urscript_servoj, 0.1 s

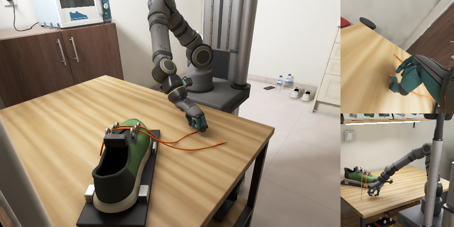R joints 40 35 62 119 24 27 -76, 402 225 808, -11 16 -98, 32 94 12, 6, tips 15 26 90, 15 53 92, 5 36 62. Torso joints 424. Base. Camera 893 537 1193, -66 -57 -48, -64 77 -4
servoj([0.6916, 0.6073, 1.0888, 2.0689, 0.4153, 0.4673, -1.3200])
rq_move(236)
set_thumb([0.015, 0.026, 0.090])
set_index([0.015, 0.053, 0.092])
set_middle([0.005, 0.036, 0.062])
set_torso([0.424])
set_base([0.000, 0.000, 0.0000])

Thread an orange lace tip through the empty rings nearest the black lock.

servoj([0.6968, 0.5229, 1.1062, 2.0557, 0.3973, 0.4692, -1.3109])
rq_move(238)
set_index([0.015, 0.052, 0.092])
set_middle([0.005, 0.036, 0.061])
set_base([0.000, 0.000, 0.0002])
